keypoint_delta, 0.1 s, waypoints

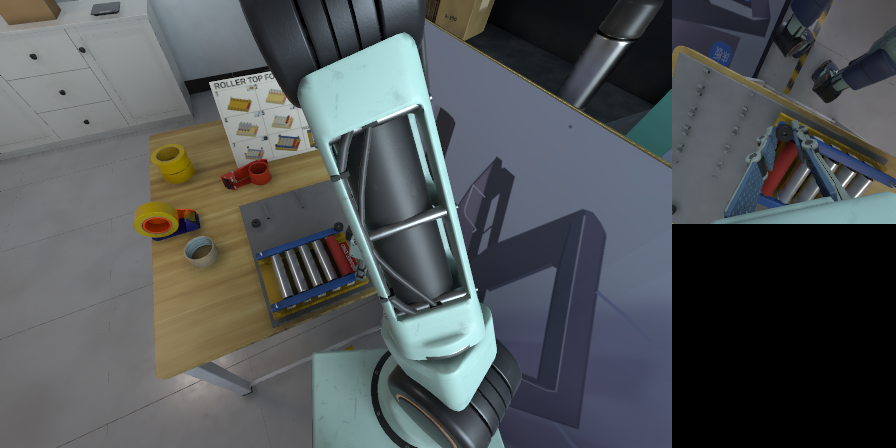R 73 652 337, -1 100 0, -41 0 -91, 27. Camera 735, 0 80 60, 100 0 0

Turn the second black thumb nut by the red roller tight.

R503500500533499493480502509
